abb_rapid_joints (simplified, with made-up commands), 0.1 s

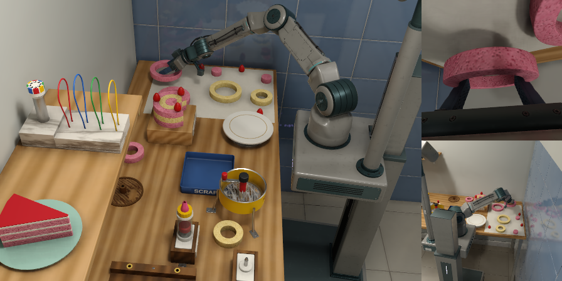R joints -123 -69 -140 75 -104 5 59, 739 -390 910, 76 -16 -63, 21 98 0, 74. Torso joints 582. Base. Camera 295 1381 2095, 10 -74 -66, -99 -16 3
MoveAbsJ [-122.7,-69.2,-139.5,74.9,-104.2,5.4,59.1], v10, fine, tool0;
g_MoveTo 74.0;
Set_torso [581.8];
Set_base [0.0,0.0,0.0];

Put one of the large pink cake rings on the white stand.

MoveAbsJ [-113.3,-66.1,-134.2,87.8,-115.6,2.1,60.6], v600, fine, tool0;
g_MoveTo 74.9;
